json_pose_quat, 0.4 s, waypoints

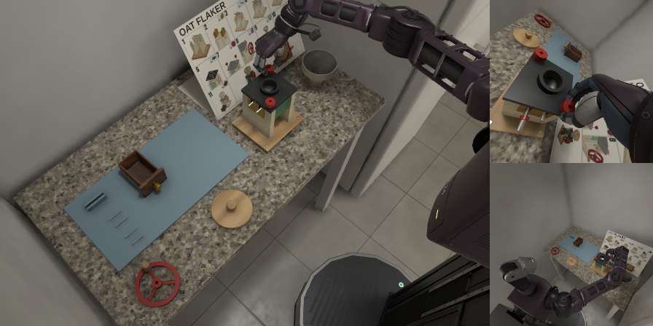R 615 -277 176, -1 0 -100, 53 85 -1, 19, tips 13 23 104, 20 54 105, 5 54 105, -8 34 52, -18 33 48. Base. Camera 296 438 1001, 24 -44 -87, -87 -49 0
{"arm": {"position": [0.615, -0.277, 0.176], "rotation": [0.004, -0.278, -0.961, 0.002], "gripper": 0.019, "thumb": [0.013, 0.023, 0.104], "index": [0.020, 0.054, 0.105], "middle": [0.005, 0.054, 0.105], "ring": [-0.008, 0.034, 0.052], "little": [-0.018, 0.033, 0.048]}, "base": [0.000, 0.000, 0.000]}

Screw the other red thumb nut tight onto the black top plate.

{"arm": {"position": [0.614, -0.276, 0.177], "rotation": [0.001, -0.429, -0.904, -0.004], "gripper": 0.003, "thumb": [0.017, 0.048, 0.096], "index": [0.018, 0.042, 0.101], "middle": [0.004, 0.042, 0.100], "ring": [-0.008, 0.034, 0.049], "little": [-0.018, 0.034, 0.044]}}
